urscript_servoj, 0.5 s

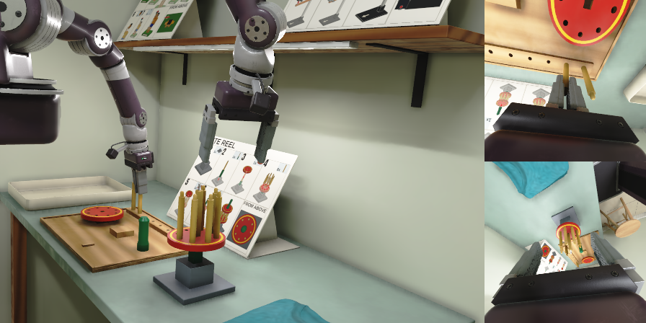R joints 29 8 46 91 29 43 -127, 389 -285 1103, 8 33 -94, -97 25 1, 94. L joints 22 69 24 55 8 24 -29, 538 367 878, 15 0 -99, 0 100 0, 12. Torso joints 875. Base. Camera -96 -923 1225, 61 77 -17, 79 -61 7
servoj([0.5059, 0.1479, 0.8073, 1.5938, 0.5055, 0.7534, -2.2194]) # right
rq_move(0) # right
servoj([0.3826, 1.2102, 0.4165, 0.9585, 0.1382, 0.4224, -0.5065]) # left
rq_move(223) # left
set_torso([0.875])
set_base([0.000, 0.000, 0.0000])

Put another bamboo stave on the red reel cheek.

servoj([0.5072, 0.1473, 0.8074, 1.5941, 0.5055, 0.7538, -2.2207]) # right
servoj([0.3440, 0.9923, 0.4742, 1.1300, 0.1302, 0.4089, -0.4612]) # left
rq_move(255) # left
set_base([0.000, 0.000, -0.0004])
